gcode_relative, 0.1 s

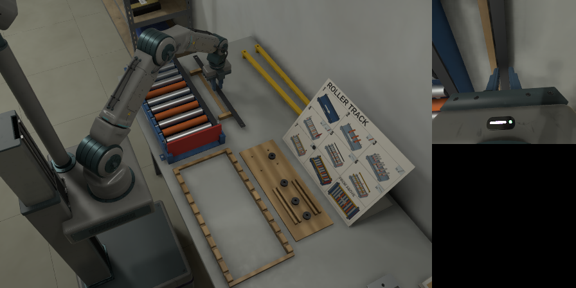R 603 298 832, 0 0 -100, 100 2 0, 20. Base. Camera 110 -785 1967, 25 56 -79, 91 -41 0

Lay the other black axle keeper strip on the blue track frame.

G91 G1 X0.1 Y0.1 Z8.7 A0.0 B0.0 C0.0 S9.1
